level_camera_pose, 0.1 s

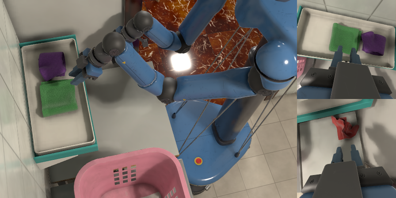R -75 1387 888, -60 79 -15, -24 0 97, 26. L -181 1245 688, -62 77 -16, -24 0 97, 24. Base. Camera 2514, 6 90 44, 100 -6 0
R481847472440579485476500597026 L455811422438577484476500597024 B500500500

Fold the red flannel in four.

R484850473442580486476500597036 L459812422436575484476500597036
